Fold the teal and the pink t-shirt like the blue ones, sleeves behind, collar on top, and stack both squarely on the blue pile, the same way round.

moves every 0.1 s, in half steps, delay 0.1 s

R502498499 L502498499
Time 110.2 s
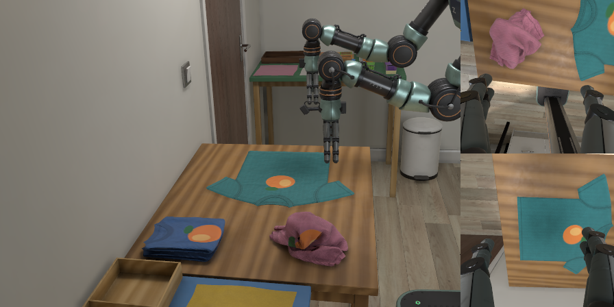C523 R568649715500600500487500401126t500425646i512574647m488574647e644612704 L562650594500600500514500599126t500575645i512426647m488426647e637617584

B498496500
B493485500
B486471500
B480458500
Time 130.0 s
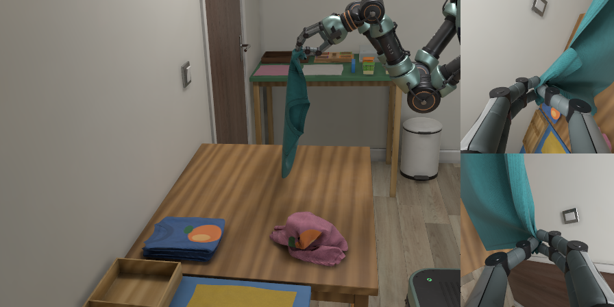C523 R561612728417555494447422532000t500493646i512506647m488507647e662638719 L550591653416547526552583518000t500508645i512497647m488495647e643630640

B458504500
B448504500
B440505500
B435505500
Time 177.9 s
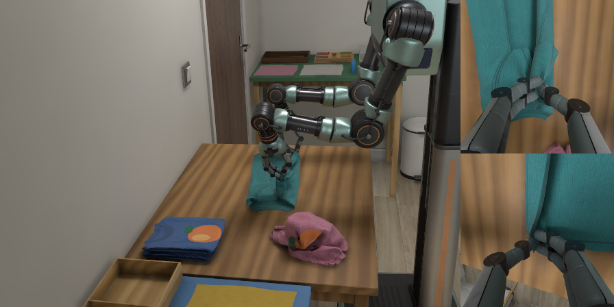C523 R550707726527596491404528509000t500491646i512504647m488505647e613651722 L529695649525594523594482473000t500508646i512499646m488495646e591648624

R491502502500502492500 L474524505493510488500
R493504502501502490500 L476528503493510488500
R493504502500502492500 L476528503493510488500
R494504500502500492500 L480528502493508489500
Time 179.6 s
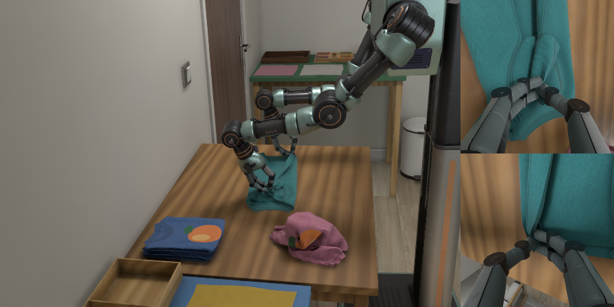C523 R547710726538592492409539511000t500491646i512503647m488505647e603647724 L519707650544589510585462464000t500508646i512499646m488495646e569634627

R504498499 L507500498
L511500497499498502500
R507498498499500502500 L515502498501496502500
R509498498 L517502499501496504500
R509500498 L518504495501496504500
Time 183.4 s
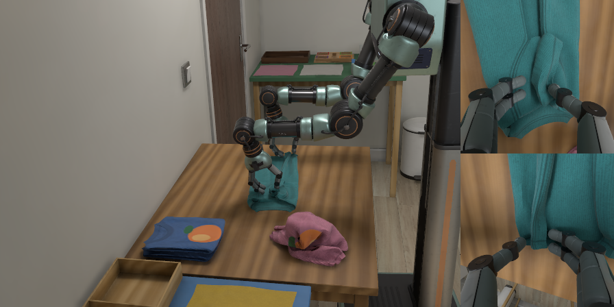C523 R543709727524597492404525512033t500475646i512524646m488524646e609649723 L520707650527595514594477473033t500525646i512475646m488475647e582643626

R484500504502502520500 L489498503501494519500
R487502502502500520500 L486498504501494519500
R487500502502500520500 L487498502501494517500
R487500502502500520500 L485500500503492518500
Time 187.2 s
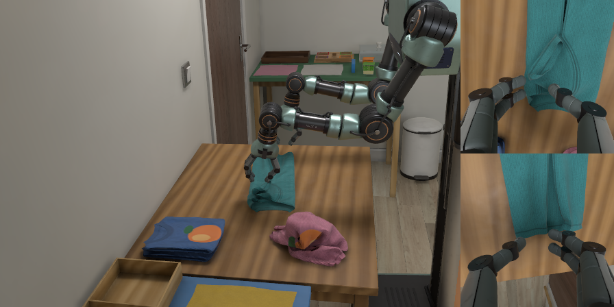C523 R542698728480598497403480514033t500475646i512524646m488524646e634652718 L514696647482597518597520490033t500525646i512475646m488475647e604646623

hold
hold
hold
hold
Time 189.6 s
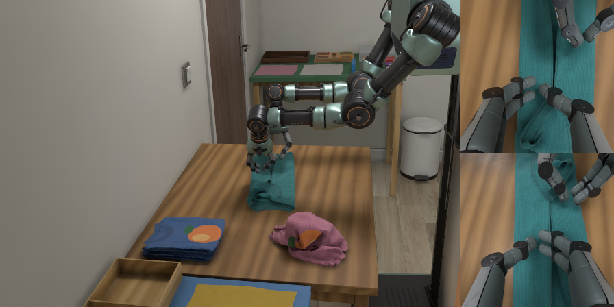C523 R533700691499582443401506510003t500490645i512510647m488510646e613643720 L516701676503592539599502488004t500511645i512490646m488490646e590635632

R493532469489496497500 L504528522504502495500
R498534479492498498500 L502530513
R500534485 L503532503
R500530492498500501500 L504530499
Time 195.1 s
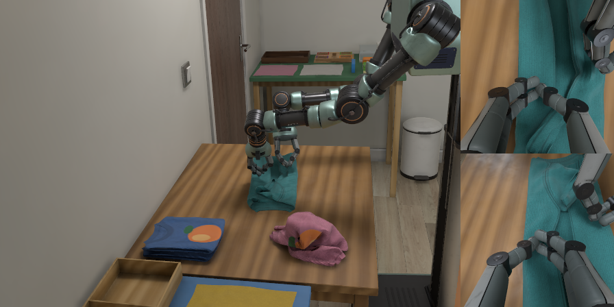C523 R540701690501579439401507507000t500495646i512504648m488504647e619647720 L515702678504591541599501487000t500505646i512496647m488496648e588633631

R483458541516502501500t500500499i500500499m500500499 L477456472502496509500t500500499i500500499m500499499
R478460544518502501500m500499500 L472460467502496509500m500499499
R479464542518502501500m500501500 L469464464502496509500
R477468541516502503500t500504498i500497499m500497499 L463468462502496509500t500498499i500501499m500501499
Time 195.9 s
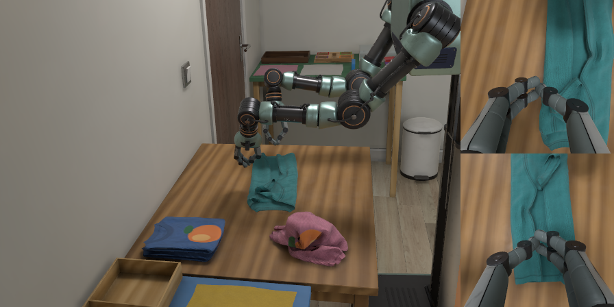C523 R531688706498590457401503512000t500495646i512504647m488504647e612643723 L502689665492590542599513492000t500505646i512496647m488496647e585634624

R478488537512502502500 L461486455500498506500
R479490535512502502500 L464488460500498506500t500498499
R482494532510500501500 L467492463501498504500
R484496524508500500500 L475494472501498504500
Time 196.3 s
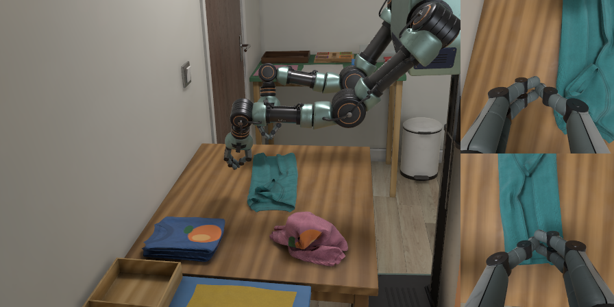C523 R525686715496594466401501513000t500495645i512504647m488504647e606640727 L493686655487590542598517494000t500505645i512496646m488496647e579629617

R490498518 L482496478
R495496509 L493498488t500498499
hold
hold
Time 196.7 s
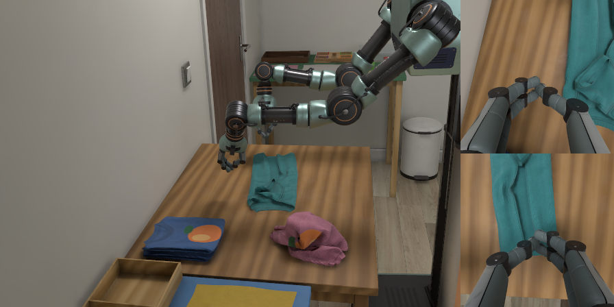C523 R523686719496595469401501513000t500495645i512504647m488504647e604638728 L489686651485589542598519495000t500505645i512496646m488496647e577627616

hold
hold
R502498499502500501500
B494500500
B481501500
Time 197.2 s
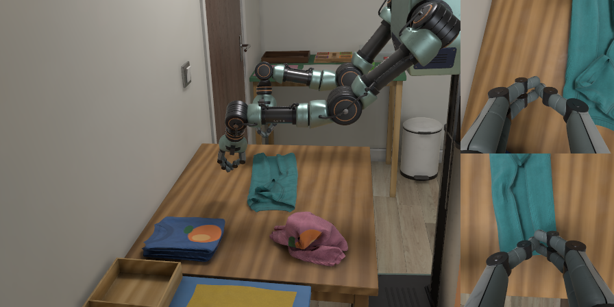C523 R523686719496595470401500513000t500495645i512504647m488504647e605638728 L489686651485589542598518495000t500505645i512496646m488496647e578627616

B465502499
B454502499
L516486496 B453502499
B462501499
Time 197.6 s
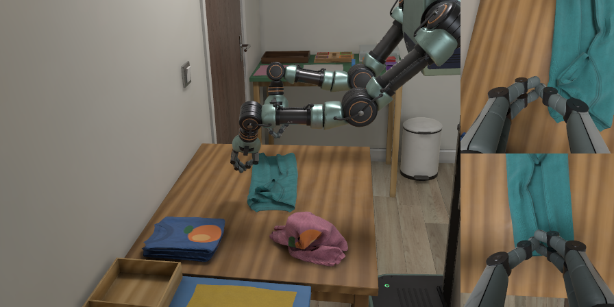C523 R541685716496595470401500514000t500495645i512504647m488504647e622639725 L506685648485589542598519495000t500505645i512496646m488496647e594628613

R495502503 B479501499
Lm500502499
hold
hold
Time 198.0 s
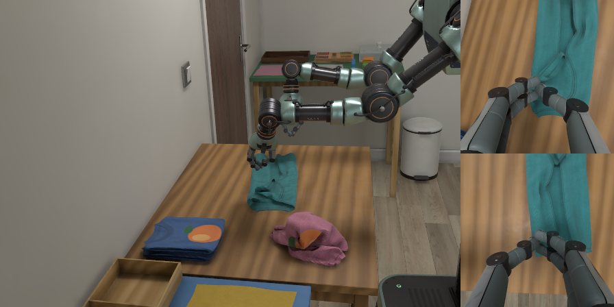C523 R545686715496595470401500514000t500495645i512504647m488504647e626638724 L511686647485589542598519495000t500505645i512496646m488496647e598627612

hold
hold
hold
hold
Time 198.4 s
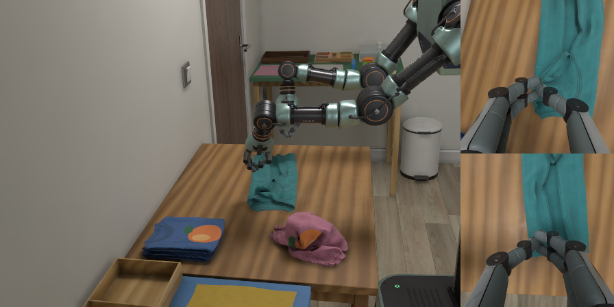C523 R546685715496595470401500514000t500495645i512504647m488504647e627639724 L511685647485589542598519495000t500505645i512496646m488496647e599628612

hold
hold
hold
hold
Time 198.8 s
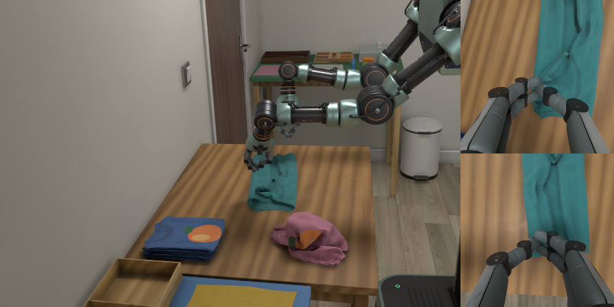C523 R545686715496595470401500514000t500495645i512504647m488504647e626638724 L510686647485589542598518495000t500505645i512496646m488496647e598627612

R506502500 L506500500
R504516499e496514501 L504514499e496512501
R502534499e496532501 L502534501e496530501
R500548500e496542501 L502550501e496540501
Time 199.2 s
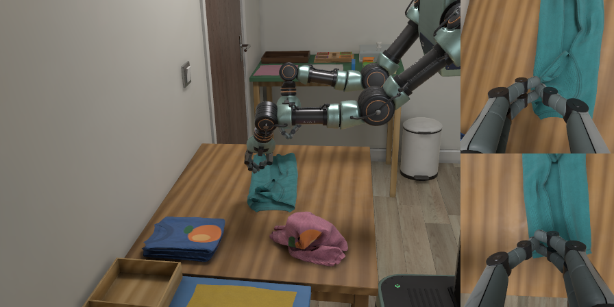C523 R545688715496595470401500514000t500495645i512504647m488504647e627640724 L511688647485589542598519495000t500505645i512496646m488496647e599628612

R500552500e498542501 L500552500e496538501
R502548501e498542501 L502546499e496538501
R504540499e498540501 L504538499e496538501
R504534499e496538501 L504534499e498538501
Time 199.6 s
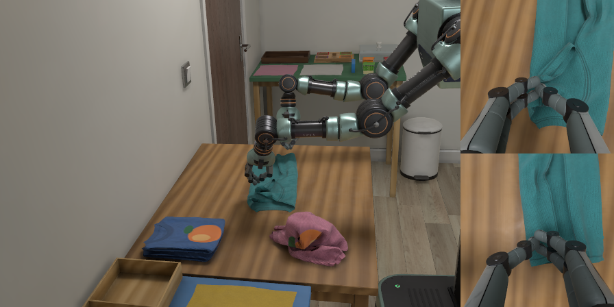C523 R545700715496595470401500514000t500495645i512504647m488504647e627651724 L511700647485589542598519495000t500505645i512496646m488496647e598639612

R502522499e494536500 L504524499e498536501
R500506500
hold
hold
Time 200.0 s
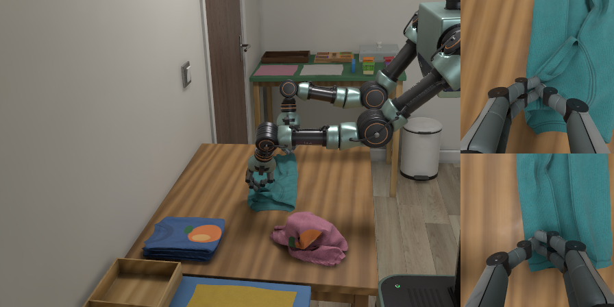C523 R545703715496595470401500514000t500495645i512504647m488504647e626656724 L511703647485589542598519495000t500505645i512496646m488496647e599645612

hold
hold
L502498501
hold
hold
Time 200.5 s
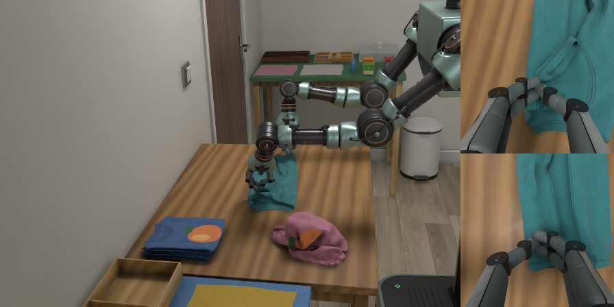C523 R545703715496595470401500514000t500495645i512504647m488504647e626656724 L511703647485589542598519495000t500505645i512496646m488496647e599645612

hold
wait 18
R502502499 L502502499
R502508499 L502506499
R502514499 L502512499
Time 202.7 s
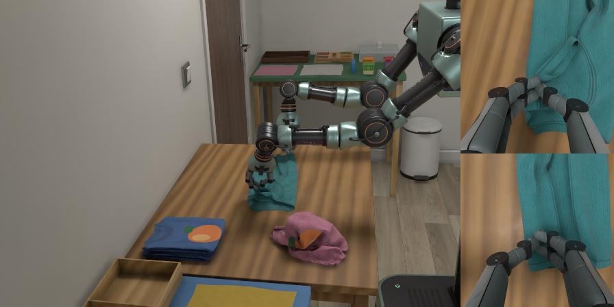C523 R545704715496595470401500514000t500495645i512504647m488504647e627656724 L511704647485589542598519495000t500505645i512496646m488496647e598644612

R502516501 L502516499
R502520501 L502520499
R502522499 L502520499
R502520499 L502520499t500487495i500511496m500512496
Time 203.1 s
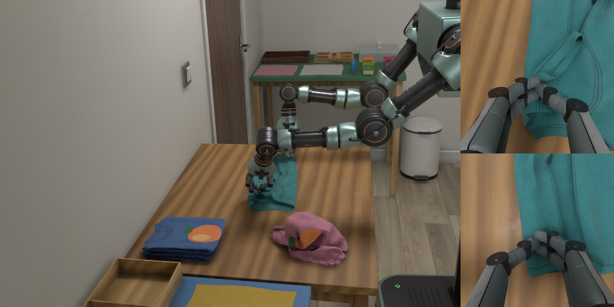C523 R545708715496595470401500514000t500495645i512504647m488504647e627656724 L511708647485589542598519495000t500505645i512496646m488496647e598644612

R501518498t500513494i500489496m500490496 L502518499t500479489i500517492m500519492
R501514498t500521489i500483492m500484492 L502514499t500476486i500520490m500521490
R502510501t500524486i500481490m500481490 L502508499i500518491
R502504501 L504504499
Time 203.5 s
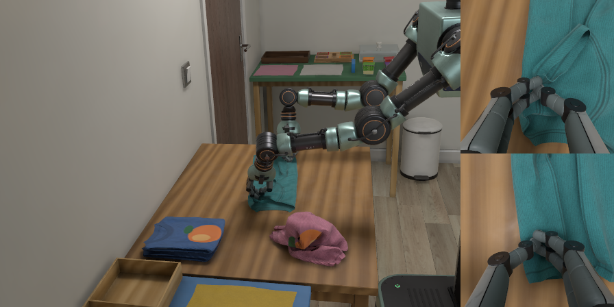C523 R545712715496595470401500514000t500498644i512501646m488502646e627656724 L510711647485589542598519495000t500502644i512500646m488499646e597642612

Rm500483491 L504504499t500479487
hold
hold
L509504497
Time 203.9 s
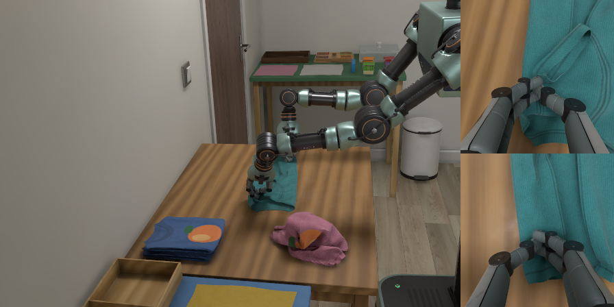C523 R545712715496595470401500514000t500499644i512501646m488501646e627656724 L510711647485589542598519495000t500502644i512500646m488500646e596642612

R501502502 L516504496
R501500504 L523504492501500496500
R500500506498500499500 L532504491
R500500506 L539504489502502494500
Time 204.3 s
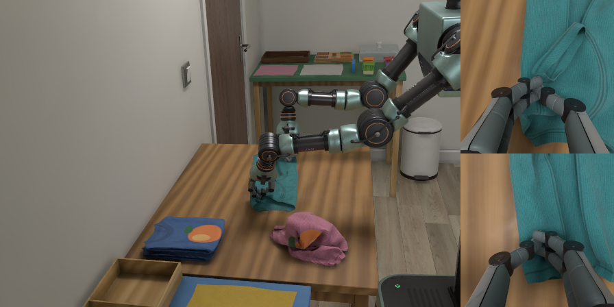C523 R544712715496595469401500514000t500499644i512501646m488501646e626656725 L513711646486589543598518495000t500501644i512500646m488500646e600646611

R498500508498500501500 L543504488502502492500
R496500507 L546504487502502492500
R496500505 L544504486502502494500
R496500505 L543504488502502494500
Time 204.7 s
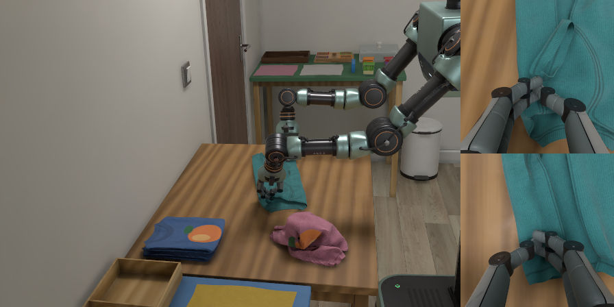C523 R544712717496595468401500514000t500499644i512501646m488501646e626655726 L521711644489589544599515494000t500501644i512500646m488500646e607653609

R496500505498500499500 L545504490502502492500
R494500505 L547502491502502492500
R495500503498500501500 L547502491502504492500
R496500501 L546504493504504495500
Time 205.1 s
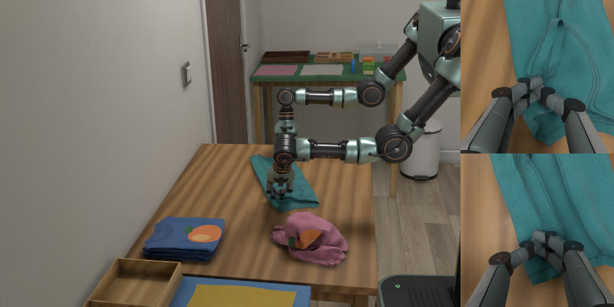C523 R542712717496594467401500514000t500499644i512501646m488501646e624654727 L530711642494589546599511492000t500501644i512500646m488500646e613658606

R496500501 L544504492504502495500
R496500501498500501500 L546502493502502494500
R496500501 L546502493502502494500
R494500500 L543502494502502494500
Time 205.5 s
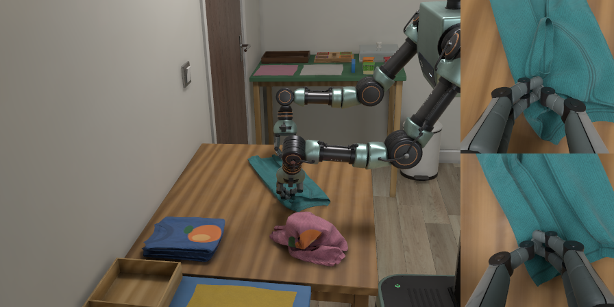C523 R541712718495594466401500514000t500499644i512501646m488501645e623653728 L538711641497588548599509491000t500501644i512500646m488500646e619662604

R494500498 L541502496504502495500
R497500497498500499500 L528504498
R501500498 L515502498501500496500
L506502500
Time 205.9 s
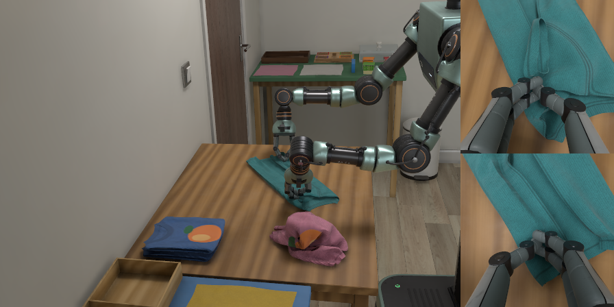C523 R541712717496594465401500514000t500499644i512501646m488501645e622652728 L543711641499587549599507490000t500501644i512500646m488500646e623663603

hold
hold
L506502500
R499500498 L521502498501502498500
R497502497 L536502498501502496500
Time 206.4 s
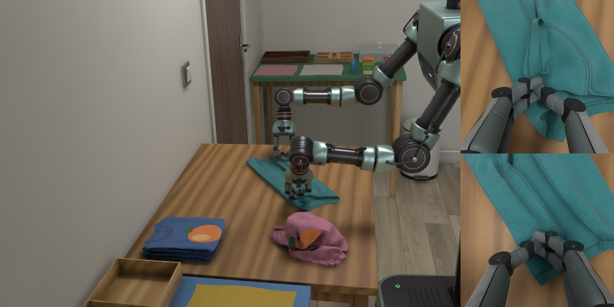C523 R541712717496594465401500514000t500499644i512501646m488501645e622652728 L543711641499587549599506490000t500501644i512500646m488500646e624664603

R495500494498500501500 L544502499504502495500
R495500494 L544502499
R495500494 L544502499501502496500
R496500493 L546502499502502494500
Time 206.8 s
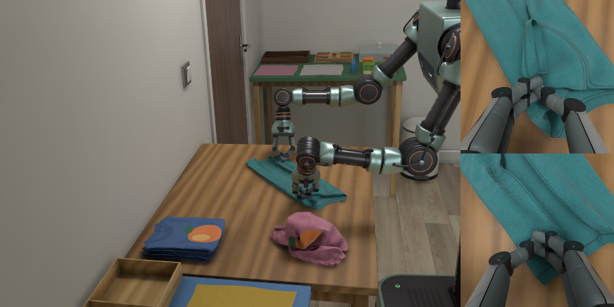C523 R539712717495593464401500514000t500499644i512501646m488500645e621651728 L551711641502586550599505489000t500501644i512500646m488500646e630666602

R496502493498500501500 L546502501504502495500
R497500491 L544502501504502495500
R497500491 L544502501
R495502488498500499500 L543502503501502496500
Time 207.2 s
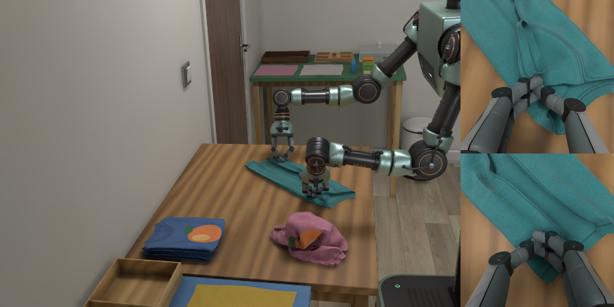C523 R538712715495593463401500514000t500499644i512501646m488500645e620650727 L560711641505585552599502488000t500501644i512500646m488500646e637668600

R495500488 L544502505504502495500
R495500488498500501500 L544502505504502495500
R498500487498500501500 L543502504503502497500
R500500485 L543502504503502497500
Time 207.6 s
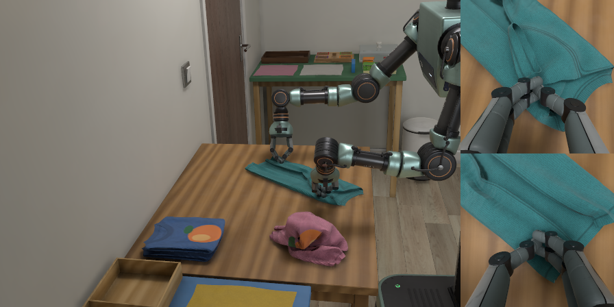C523 R537712713495592462401500514000t500499644i512501646m488500645e619649726 L568711642507584553599500487000t500501644i512500646m488500646e643670600

R498502485498500499500 L544502507503502497500
R498502485 L544502507503502497500
R498500485498500501500 L543502509504502495500
R498500485498500501500 L541502508
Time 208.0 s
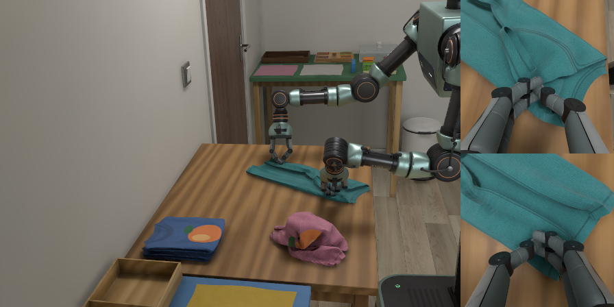C523 R536712711495592461401500514000t500499644i512501646m488500645e618649725 L576711643509583555599499485000t500501644i512500646m488500646e650671600

R499500483 L543502511
R499500481498500499500 L543502511503502497500
R501500482 L541502510
R501500482498500501500 L539502510503502497500
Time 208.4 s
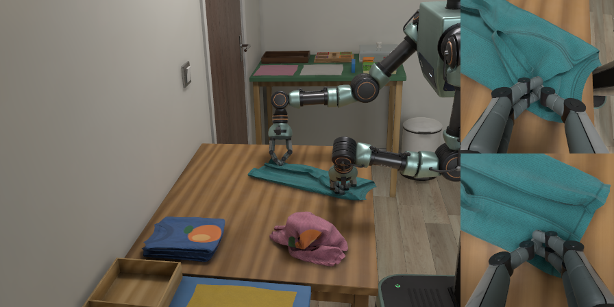C523 R536712708495592460401500514000t500499644i512501646m488500645e618648724 L584711646511582557599498484000t500501644i512500646m488500646e657671602

R501500482 L540502512503500497500
R502500480498500501500 L542502513503500497500
R502500480 L542502515503502497500
R504500480498500499500 L538500513503502497500
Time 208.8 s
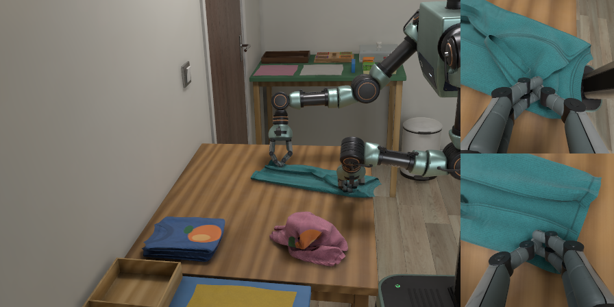C523 R536712704494591459401500514000t500499644i512501646m488500645e618649722 L591711648512580558599497484000t500501644i512500646m488500646e663671604

R504502480496500499500 L536502513
R504502478 L536502513503500497500
R505500476 L537502515
R505500476498500501500 L537502515502502499500
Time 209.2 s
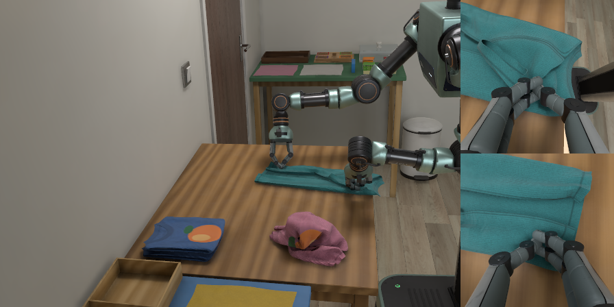C523 R536712700494591458401500514000t500499644i512501646m488500645e618649720 L598711651514579560598495483000t500501644i512500646m488500646e669671607

R504500478 L535502515502502499500
R506500481 L531500514
R505500485 L522500509
R503502489 L517502507501500498500
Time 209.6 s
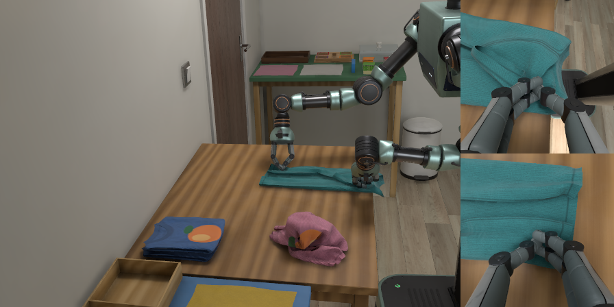C523 R537712697494590457401500514000t500499644i512501646m488500645e619650718 L604711654514578561598495482000t500501644i512500646m488500646e675669611

hold
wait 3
R503500497
hold
hold
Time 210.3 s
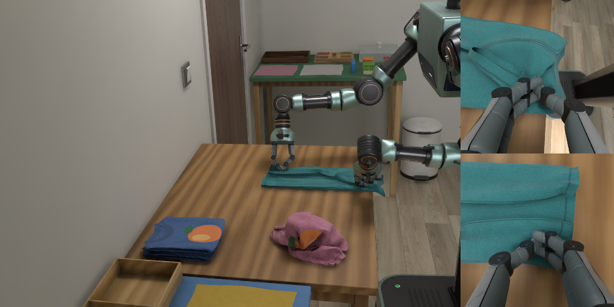C523 R537712696494590457401500514000t500499644i512501646m488500645e620650718 L605711655515578561598495482000t500501644i512500646m488500646e675669612

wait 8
R502498499 L504498499
R502484499e498482501 L504484499e499486498
R502466499e498464501 L502466501e499468498
R500450500e498452501 L502452501502500501500e496456499
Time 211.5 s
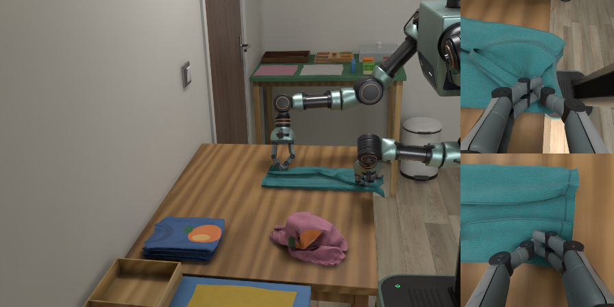C523 R537709696494590457401500514000t500499644i512501646m488501646e620647718 L605708655515578561598495482000t500501644i512500646m488500646e675666612

R502446501e498454501 L502448501e496456499
R502448501e498454501 L502448499e498456499
R502460499e498452501 L502460501e496456499
R502478499t500496501i500503501m500503501e495464503 L502478501t500504501i500496501m500496500e498468499
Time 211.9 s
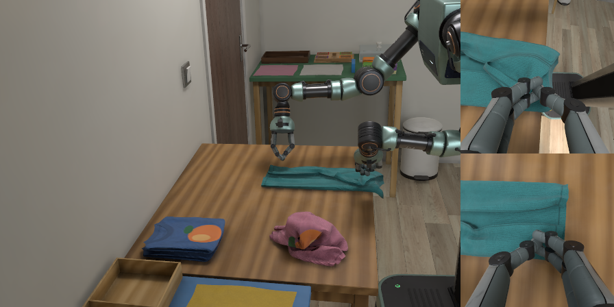C523 R537699696494590457401500514000t500499644i512501646m488501646e620638718 L605698655515577561598495482000t500501644i512500646m488500646e675657611

hold
Lt500504500i500496500m500496500
Rt500502499i500498499m500498499 Lt500502500i500498500
Rt500501499i500499499m500499499 Lt500500499i500499500m500500499
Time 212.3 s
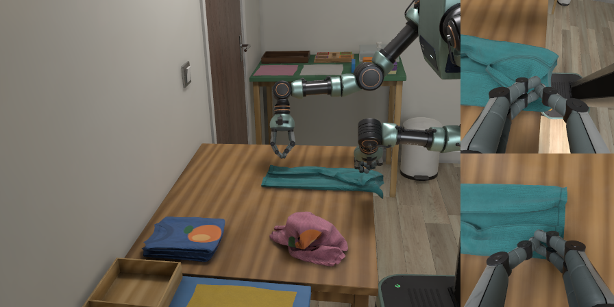C523 R537698695494590457401500514000t500496645i512503646m488503646e619636718 L605697655515578561598495482000t500504644i512496646m488496646e675655611

Rt500500499m500501500 Lt500498499i500501499m500502499
Rm500501500
L500498500t500499500i500501500m500501500
R504496501499502504500t500492502i500508502m500508502 L492496500499498502500t500508502i500492502m500493502
R505494504498504508500t500480503i500524503m500524503 L482494499500494506500t500520503i500479503m500480503
R508492507497506511500t500463501i500537501m500537501 L470490497503490511500t500538501i500467501m500468501
